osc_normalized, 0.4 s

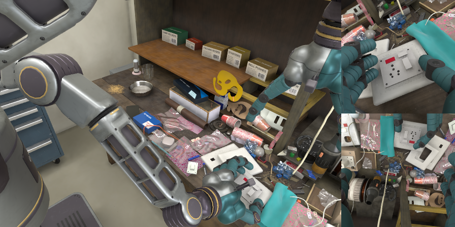R 788 -611 1122, 0 0 -100, -17 99 0, 202, tips 0 -119 232, 37 116 235, 0 116 235, -37 116 235. L 721 -569 841, 88 -8 -47, -28 -87 -39, 90, tips 0 61 232, 37 -58 235, 0 -58 235, -37 -60 235. Camera 202 -737 1522, 53 60 -61, 75 -66 1

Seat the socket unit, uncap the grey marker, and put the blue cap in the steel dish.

[0.000, 0.000, 0.000, 0.000, 0.000, 0.000, -1.00, 0.000, 0.000, 0.000, 0.000, 0.000, 0.000, 0.000, 0.000, 0.000, 0.000, 0.000, 0.000, -0.004, -0.038, 0.218, 0.000, 0.000, 0.000, 0.10, 0.000, -0.006, -0.001, 0.000, 0.000, 0.000, 0.000, 0.000, 0.000, 0.000, 0.000, 0.000]
